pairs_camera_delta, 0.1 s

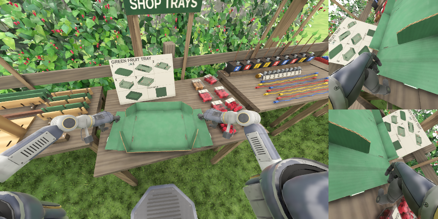R 251 81 667, 1 46 89, -78 -55 29, 29, tips 16 16 107, 16 77 108, 6 44 75, -10 40 66, -22 39 60. L -308 94 652, -3 47 88, -73 59 -33, 29, tips 16 -16 107, 16 -78 108, 6 -44 75, -10 -40 66, -22 -39 60. Base. Head -6 49. Camera 580, 0 -66 -75

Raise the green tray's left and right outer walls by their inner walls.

R: position x=-1 y=+14 z=+16 rotation rx=+0.0 ry=+0.0 rz=+0.0 thumb thumb_x=+0 thumb_y=+0 thumb_z=+0 index index_x=+0 index_y=+0 index_z=+0 middle middle_x=+0 middle_y=+0 middle_z=+1 ring ring_x=+0 ring_y=+0 ring_z=+1 little little_x=+0 little_y=+0 little_z=+1 | L: position x=+0 y=+16 z=+18 rotation rx=+0.1 ry=-0.1 rz=+0.1 grip=+1 thumb thumb_x=+0 thumb_y=-1 thumb_z=+0 index index_x=+0 index_y=+0 index_z=+0 middle middle_x=+0 middle_y=+0 middle_z=+0 ring ring_x=+0 ring_y=+0 ring_z=+0 little little_x=+1 little_y=+0 little_z=-1 | base forward=+0 left=+0 turn_left=+0.0 | head pan=-0.1 tilt=+0.0
